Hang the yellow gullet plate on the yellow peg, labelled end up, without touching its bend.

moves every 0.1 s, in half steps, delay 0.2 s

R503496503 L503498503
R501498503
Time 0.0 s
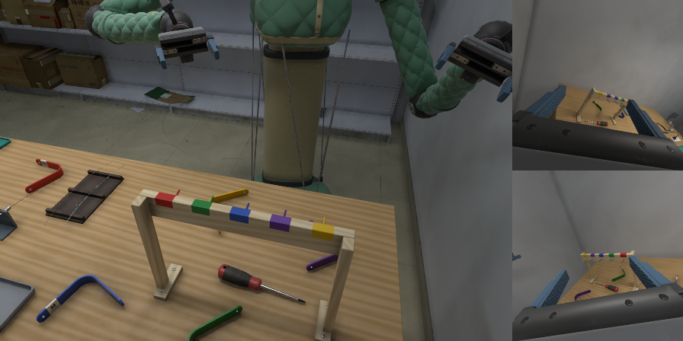C538 R462565437530507405405507470110e359580579 L597560396440507420422471556110e655638532

R500502500503502499500
R500510496504502495500
R499516491507504492500
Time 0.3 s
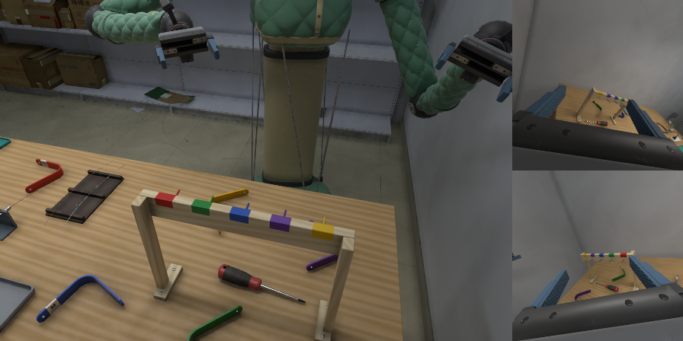C538 R462565437530507405405507470110e359580579 L597560396440507420422471556110e655638533

R497526486511506489500e506512479 L502498501
R496534483517508485500e509512473
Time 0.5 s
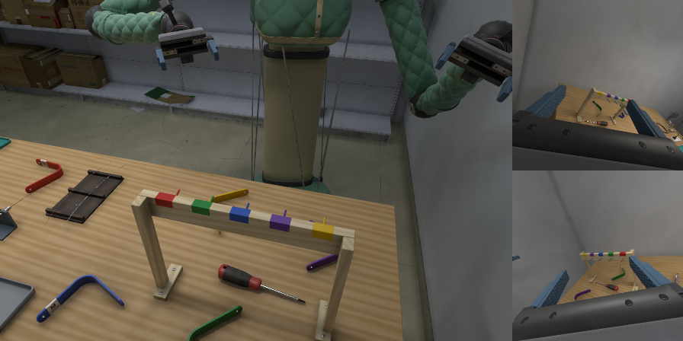C538 R462567436530508405405510471110e359581578 L597560396440507420422471556110e655638533

R497542480520510482500e510518470
R500550478523512481500e513522467
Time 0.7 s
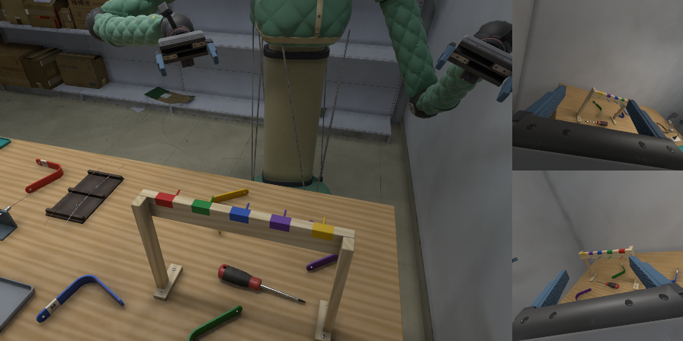C538 R461570435528511405405515474110e360582576 L597560396440507420422471556110e655638532

R501558477525514480500e515524463
R503566475529516477500e517524457
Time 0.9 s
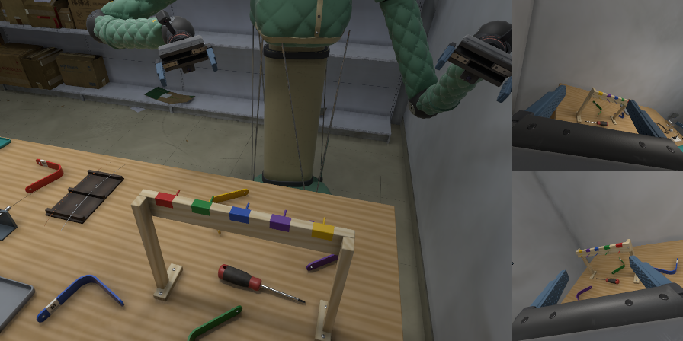C538 R461575432525517405405524479110e361584574 L597560396440507420422471556110e655638532

R507572477529516475500e519524454
R512578477534518475500e519524447
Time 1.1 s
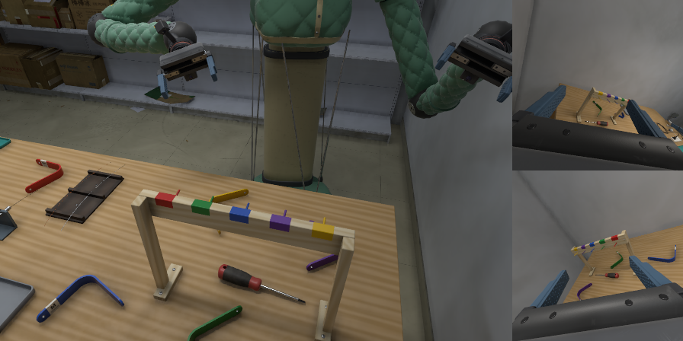C538 R461582429522524405406533487110e363587570 L597560396440507420422471556110e655638532

R515582478536520476500e521524444
R520586482538520474500e523522438
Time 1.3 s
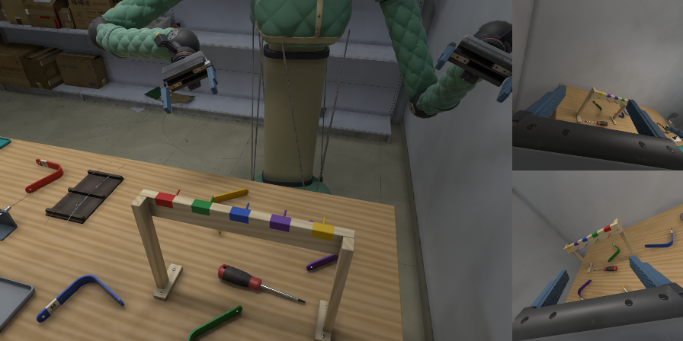C538 R461590427519532407409542496110e364589566 L597560396440507420422471556110e655638532

R527590487539520477500e524522436
R530590490541522480500e526520431
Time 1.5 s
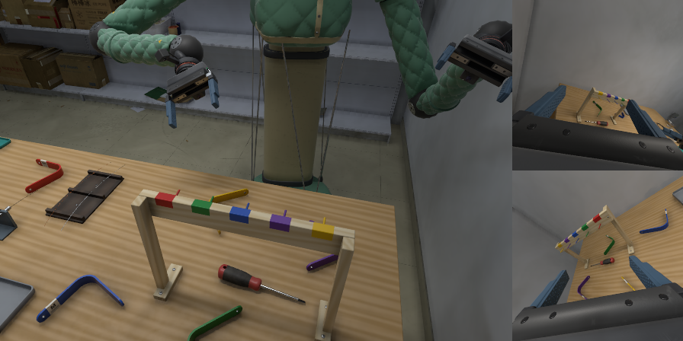C538 R463599424515543411414550509110e367591560 L597560396440507420422471556110e655638533

R533588494540522482500e529516428
R535586499541522484500e527512427
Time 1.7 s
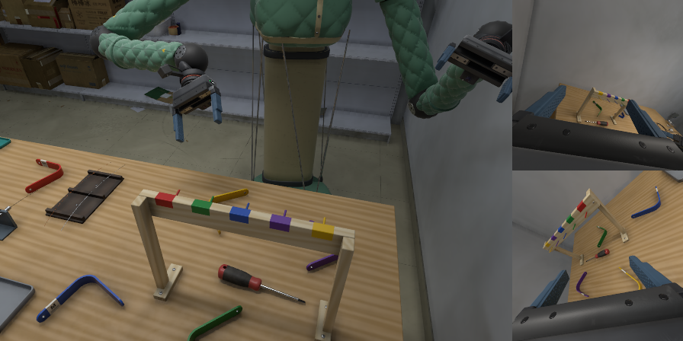C538 R466609422513554417419555523110e369593554 L597560396440507420422471556110e655638532

R535580505540524486500e530510426
R535574510539524490500e531506424
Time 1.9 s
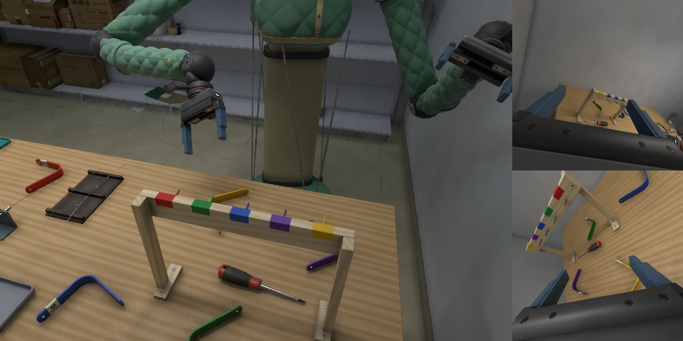C538 R469618422511564424426556537110e372594547 L597560396440507420422471556110e655638532

R536572512539524494500e531502422
R531562515538522498500e531498424
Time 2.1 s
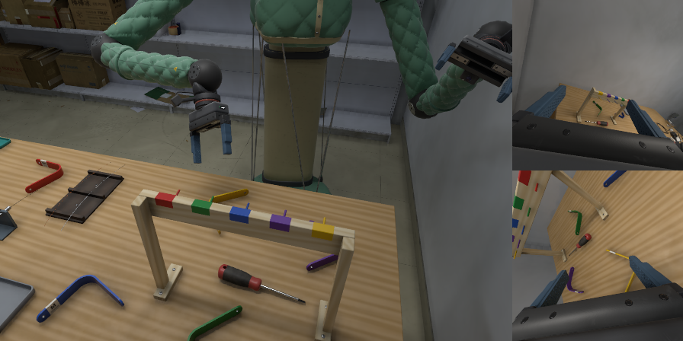C538 R472627422508574433432553551110e374595540 L597560396440507420422471556110e655638532

R528556516534522501500e532496427
R523550518533522503500e531492428
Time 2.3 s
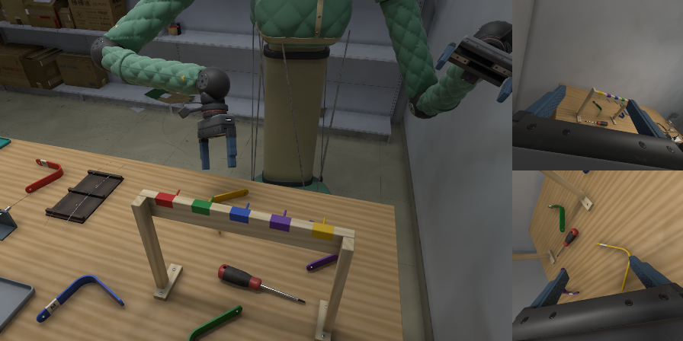C538 R476634423504582444438546563110e377594532 L597560396440507420422471556110e655638532

R520542519532520506500e530490430
R516534519529520509500e530488432
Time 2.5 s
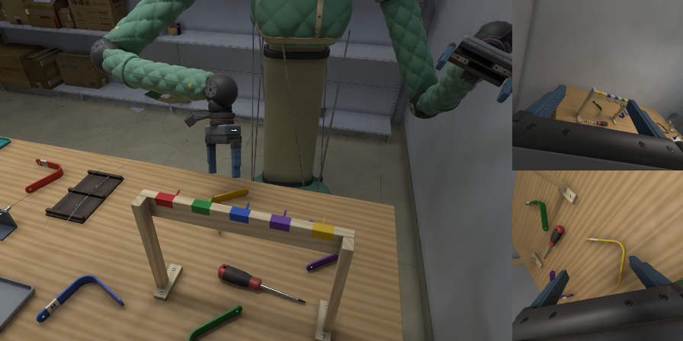C538 R478641425499589454443538573110e380594526 L597560396440507420422471556110e655638533

R511528520524518510500e529486438
R507522516522516511500e524484445
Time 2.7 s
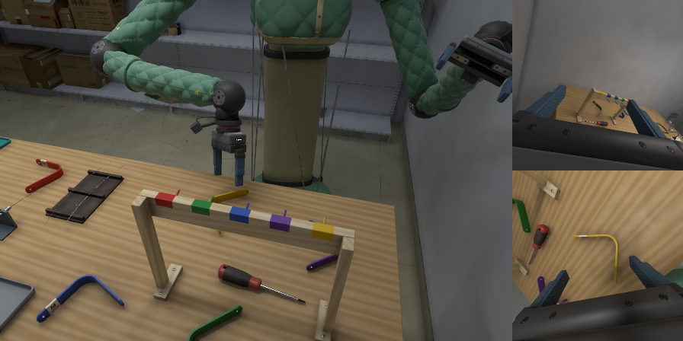C538 R480645427494593464448528581110e383592519 L597560396440507420422471556110e655638533

R505516515520516510500e525484448
R503512514517514511500e523488453
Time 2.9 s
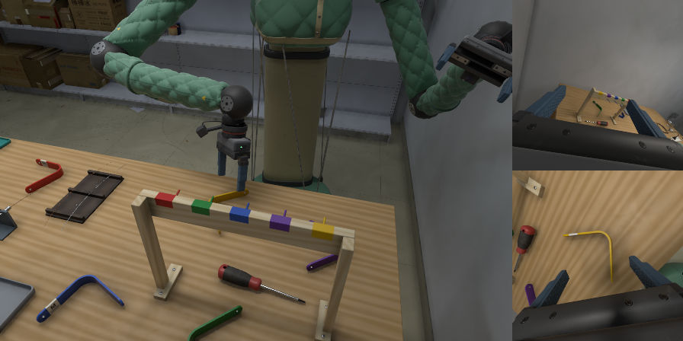C538 R481648428488595473453519586110e385590514 L597560396440507420422471556110e655638533

R501508513515512510500e521488459
R500506511511510509500e518490466
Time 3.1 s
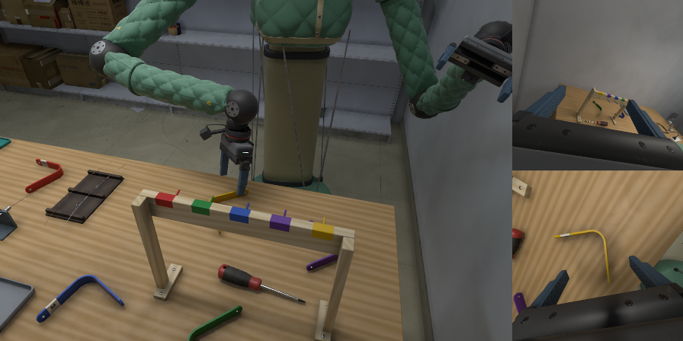C538 R482650429483597480457512590110e386589509 L597560396440507420422471556110e655638533

R499502508508508507500e516490472
R498500506506506507500e513492477
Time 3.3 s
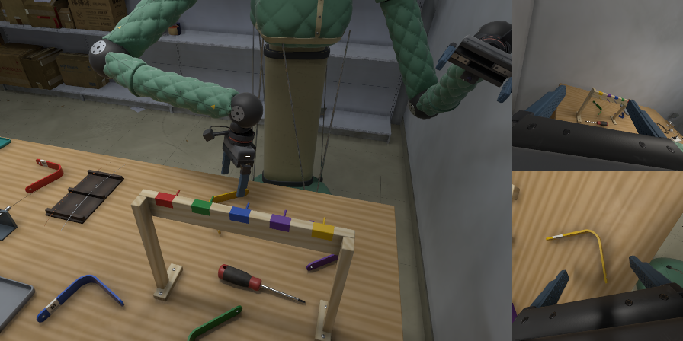C538 R482651431479597485461505592110e388587506 L597560396440507420422471556110e655638532

R498498506504504506500
R499498504
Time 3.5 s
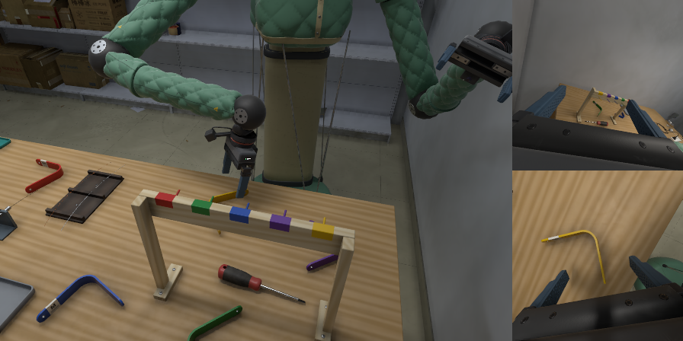C538 R481652431476596488463502593110e389586504 L597560396440507420422471556110e655638533

hold
hold
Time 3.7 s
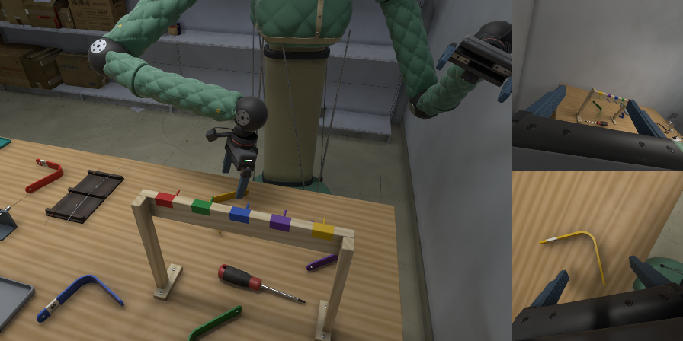C538 R481652432474596490464500593110e389586504 L597560396440507420422471556110e655638533

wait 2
R501496503
R501494503
hold
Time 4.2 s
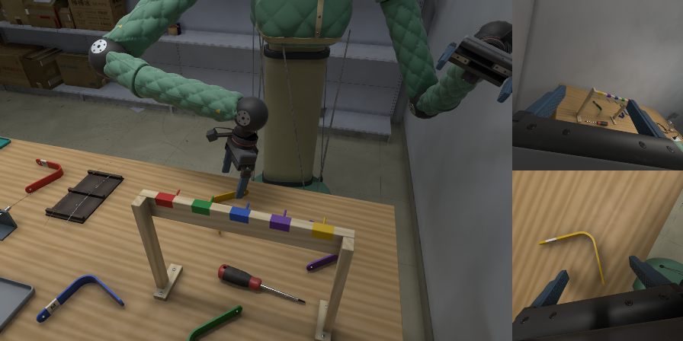C538 R481652431474596490464500593110e389586504 L597560396440507420422471556110e655638533

hold
hold
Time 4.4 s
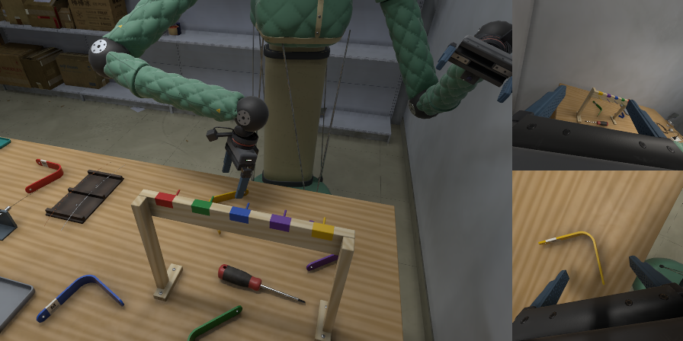C538 R481652432474596490464500593110e389586504 L597560396440507420422471556110e655638533

R500506504500500500460
R500518504500500500460
R497532503500500500460
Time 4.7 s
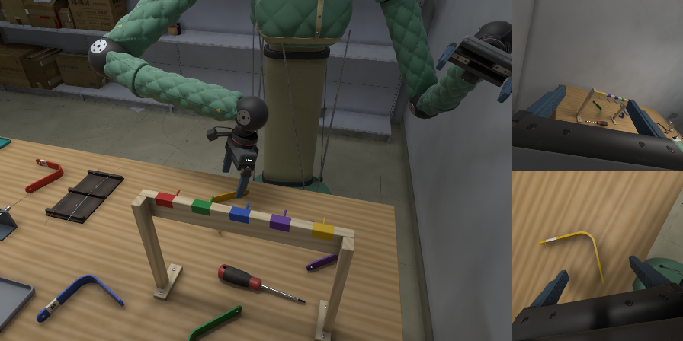C538 R481652432474596490464500593110e389586504 L597560396440507420422471556110e655638533

R492540499500500500460
R487542499500500500473
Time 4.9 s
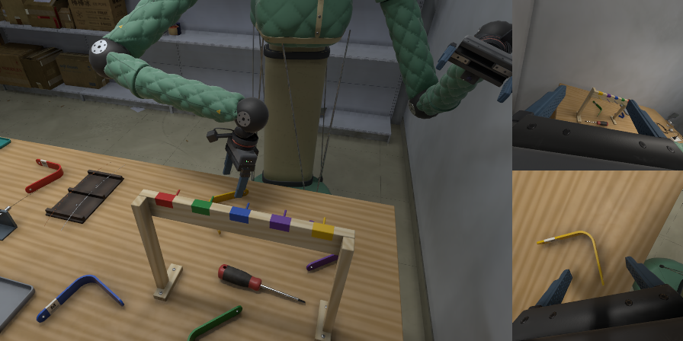C538 R481654432474596490464500593076e390587504 L597560396440507420422471556110e655638533

R490534498
R492524499
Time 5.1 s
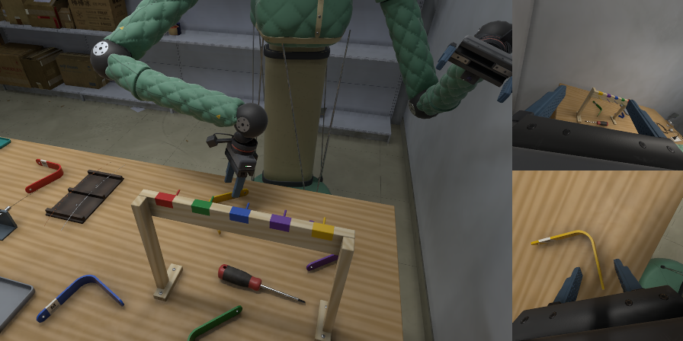C538 R480660431474596490464500593042e390589505 L597560396440507420422471556110e655638533

R496516499
R497508501
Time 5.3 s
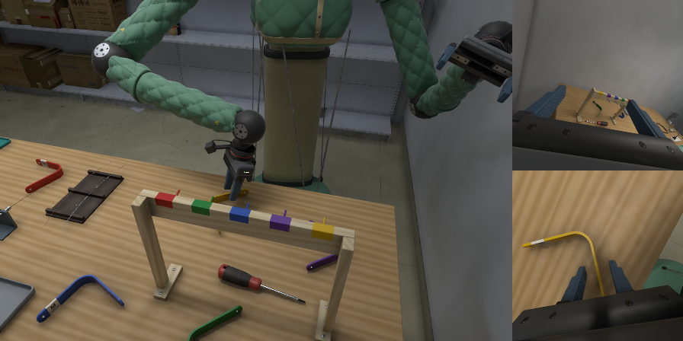C538 R479663431474596490464500593042e390589506 L597560396440507420422471556110e655638533

hold
hold
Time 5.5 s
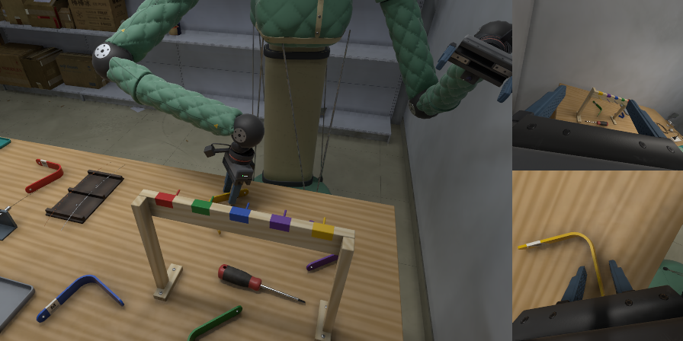C538 R479664431474596490464500593042e390590506 L597560396440507420422471556110e655638533

R501496503500500500460
R499496502500500500460
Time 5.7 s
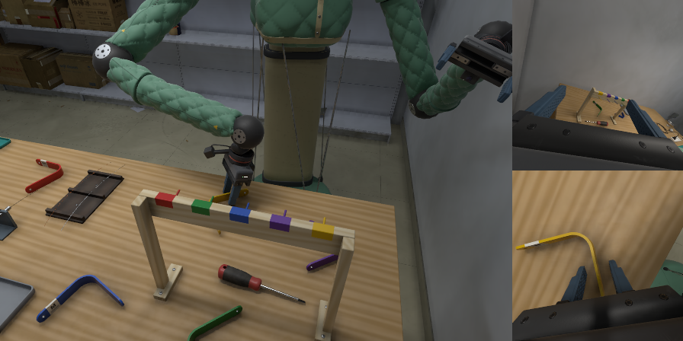C538 R479665431474596490464500593042e390590506 L597560396440507420422471556110e655638533

R500496500500500500460
R500498500500500500475
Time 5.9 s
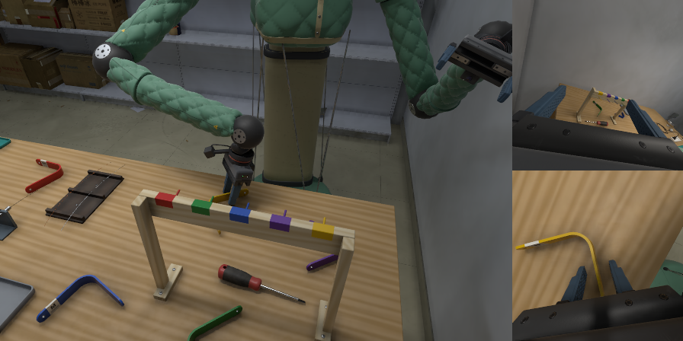C538 R479664431474596490464500593025e390590506 L597560396440507420422471556110e655638533

R501498503
hold
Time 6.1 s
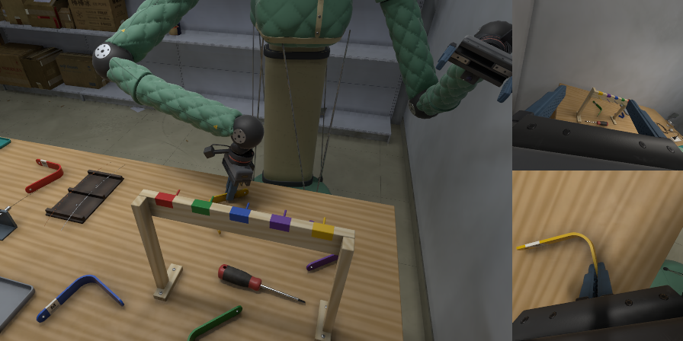C538 R479664431474596490464500593004e390590506 L597560396440507420422471556110e655638533

hold
hold
hold
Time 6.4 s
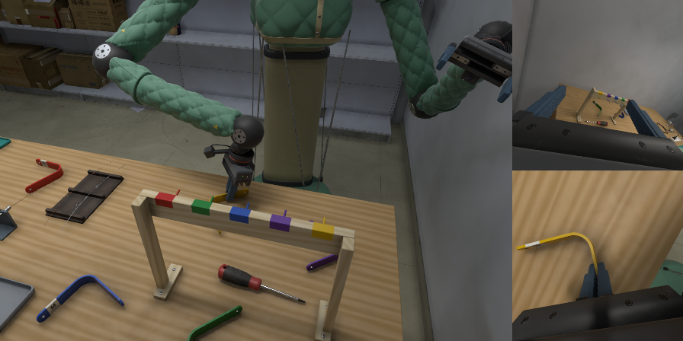C538 R479664431474596490464500593004e390590506 L597560396440507420422471556110e655638533

hold
R503480499499500497500
R507462499496498494500
R514450493493494486500
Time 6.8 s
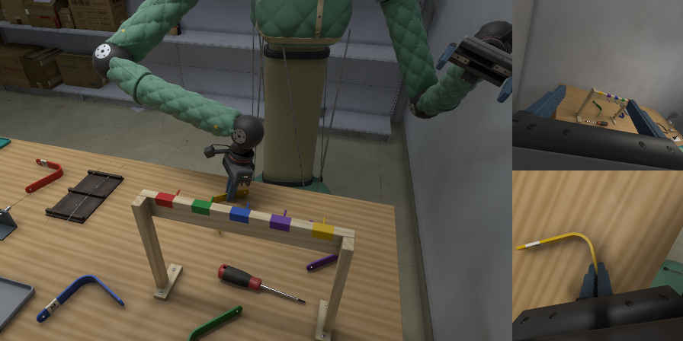C538 R479664431475596490464500593004e390589506 L597560396440507420422471556110e655638533

R520448489487490480500
R529448482483488474500
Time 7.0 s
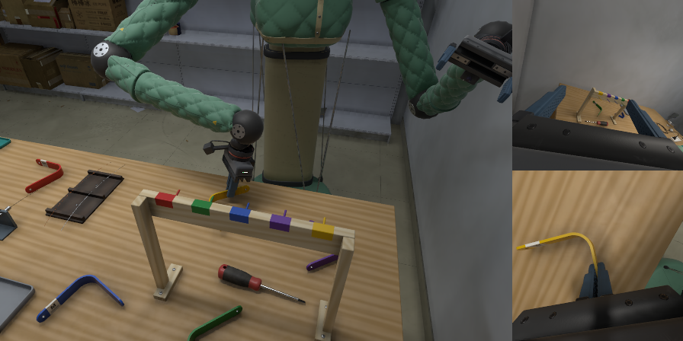C538 R480659430479597488462504593004e388588507 L597560396440507420422471556110e655638533

R539450477482488471500
R546452471482488469500
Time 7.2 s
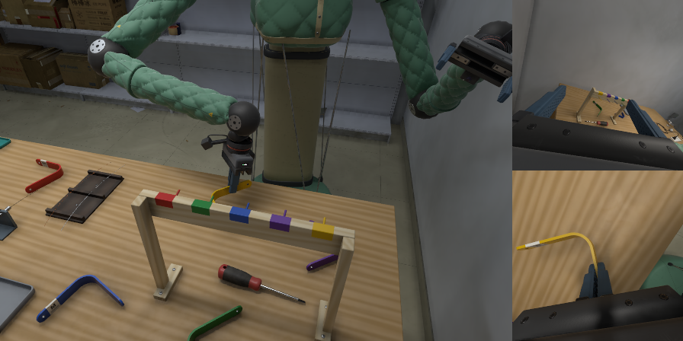C538 R483654428489598481459513590004e385586509 L597560396440507420422471556110e655638533

R551456469480486468500
R554462468480486470500e499502504
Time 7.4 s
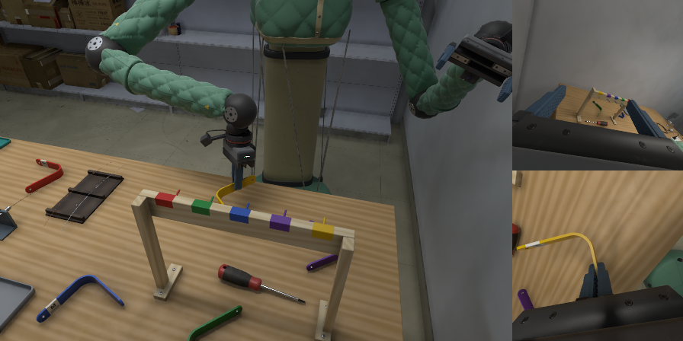C538 R488649425500597475457523587004e384586510 L597560396440507420422471556110e655638533

R555464466480488470500e502504501
R555464464478488469500
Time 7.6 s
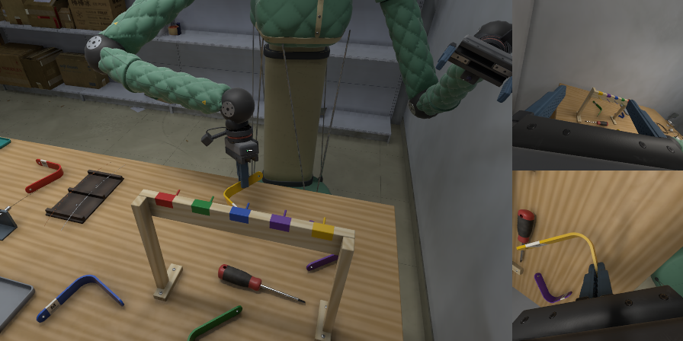C538 R493645422512594469456533583004e383586511 L597560396440507420422471556110e655638533

R555468464478488469500
R556470462478486469500
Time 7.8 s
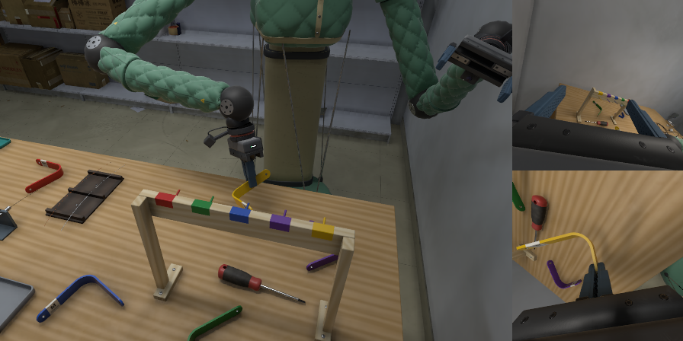C538 R499642418523590463456543579004e383586511 L597560396440507420422471556110e655638533

R557474465478486469500
R558474463478488469500
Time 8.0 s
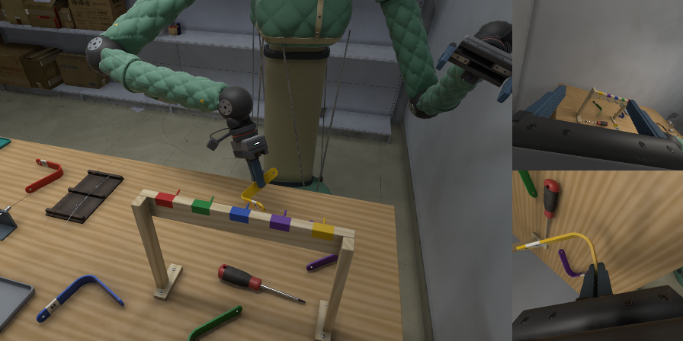C538 R506639413537582457458556571004e384588512 L597560396440507420422471556110e655638533

R556476462478490469500
R557478460478488469500
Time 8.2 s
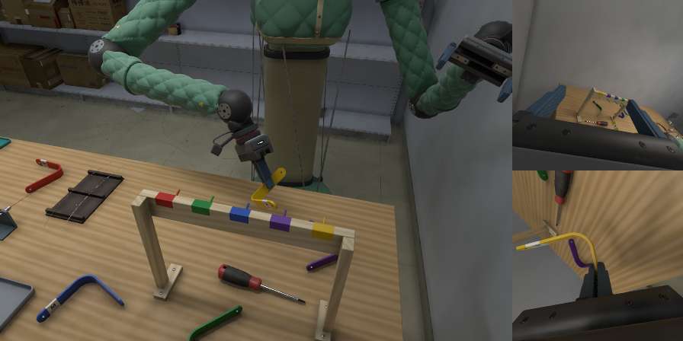C538 R510637410545576454461563567004e386590512 L597560396440507420422471556110e655638533

R556480462477488471500
R555478460475490471500
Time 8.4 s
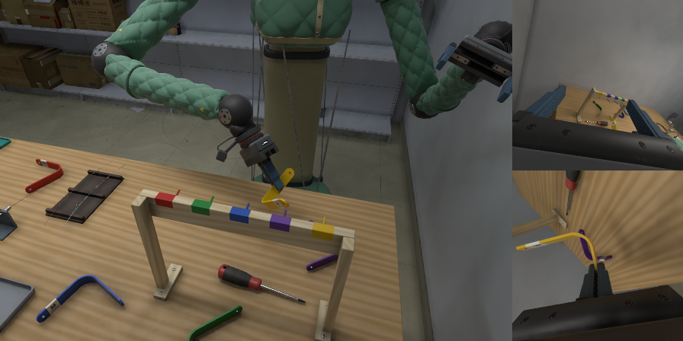C538 R516635406555567451465572560004e388592512 L597560396440507420422471556110e655638533

R554480462475490471500
R553482459475488471500
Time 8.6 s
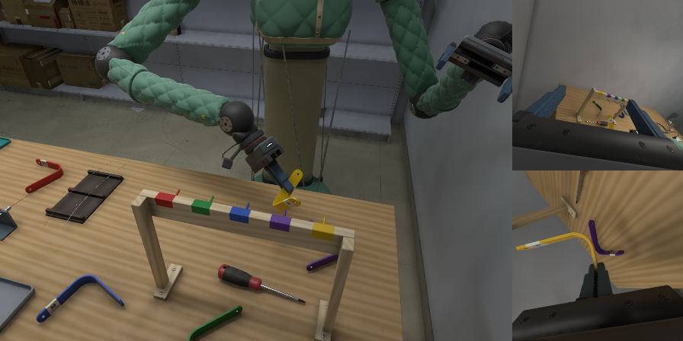C538 R522633402563557448471580553004e390595511 L597560396440507420422471556110e655638533

R551484460477490471500
R536486469483494478500
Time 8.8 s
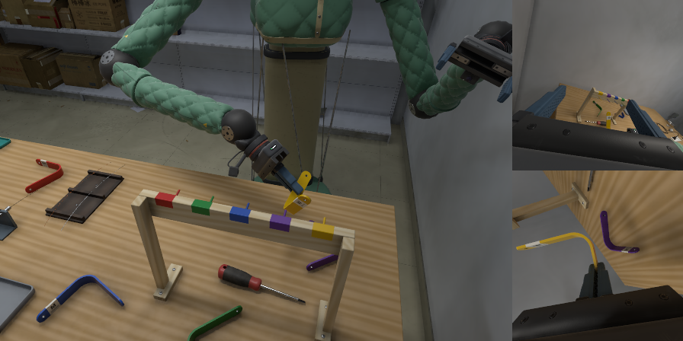C538 R529631396573543446479588542004e393596509 L597560396440507420422471556110e655638533

R523492481489496485500
R514494486491496490500
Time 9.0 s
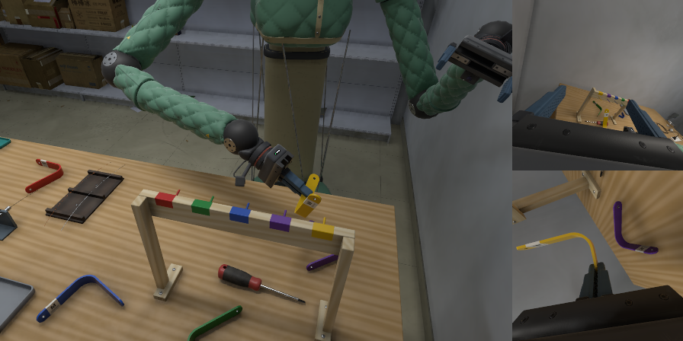C538 R532630394576536446484591538004e395596506 L597560396440507420422471556110e655638533

R513494488491496490500e510474465
R520492493491496490500e509456452
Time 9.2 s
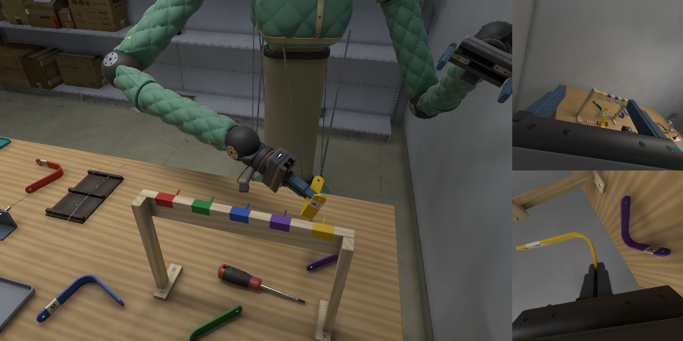C538 R534630391578531446487593535004e396594504 L597560396440507420422471556110e655638533

R522492494493496491500e502414425
R514490482491500490500e505386407
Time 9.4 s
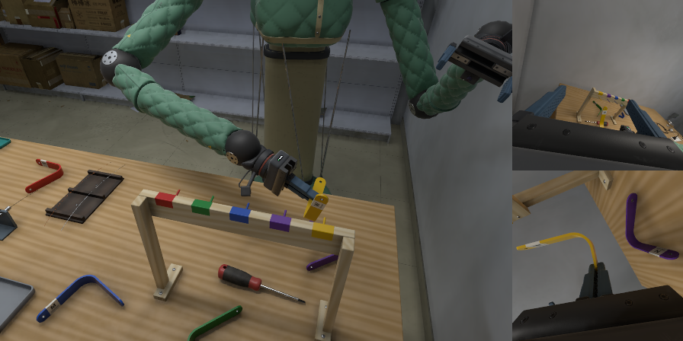C538 R535630391580527446490594532004e396592501 L597560396440507420422471556110e655638533

R507496473489500489500e515380403
R509494471486496486500e531402411
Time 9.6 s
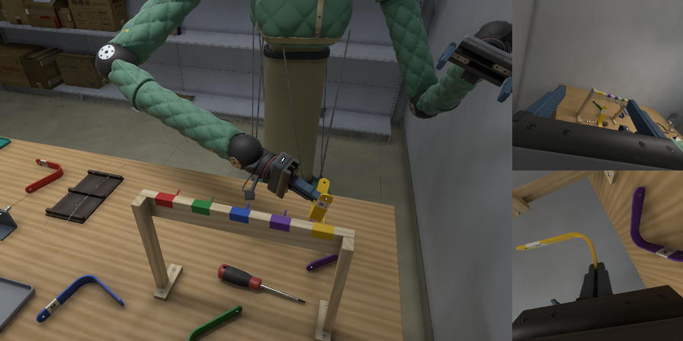C538 R536629388581522446493595530004e396583493 L598560396440507420422471556110e655638533

R514490471487492484500e543434427
R506496470488494487500e542458444
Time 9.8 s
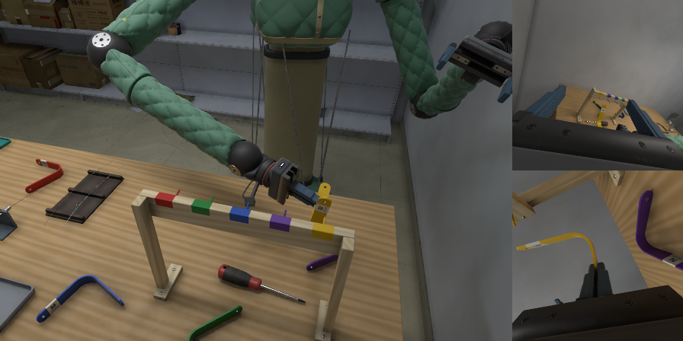C538 R537629384583514446499597524004e398572485 L597560396440507420422471556110e655638533

R497498469491496490500e539474456
R492498473494498493500
